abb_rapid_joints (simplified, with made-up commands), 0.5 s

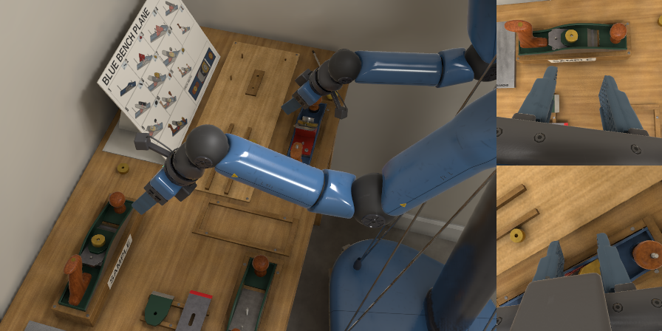R joints -4 -22 116 -18 -66 41, 405 -256 95, 48 -25 -84, -53 -84 -6, 41. L joints -5 25 90 0 -80 159, 694 161 254, 57 -5 -82, -38 -90 -21, 50. Torso joints 845. Base. Camera 456 839 1269, 4 -60 -80, -100 -6 0
T_ROB_R: MoveAbsJ [-4.0,-21.9,115.7,-18.0,-66.0,40.6], v10, fine, tool0;
T_ROB_R: g_MoveTo 40.9;
T_ROB_L: MoveAbsJ [-5.0,24.9,90.3,0.0,-80.2,158.6], v10, fine, tool0;
T_ROB_L: g_MoveTo 49.8;
Set_torso [845.0];
Set_base [0.0,0.0,0.0];

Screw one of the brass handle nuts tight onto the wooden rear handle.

T_ROB_R: MoveAbsJ [-4.6,5.7,89.3,-2.9,-89.6,21.0], v300, fine, tool0;
T_ROB_L: MoveAbsJ [-5.0,24.9,90.2,0.1,-80.2,158.6], v10, fine, tool0;
Set_base [0.0,0.1,0.0];
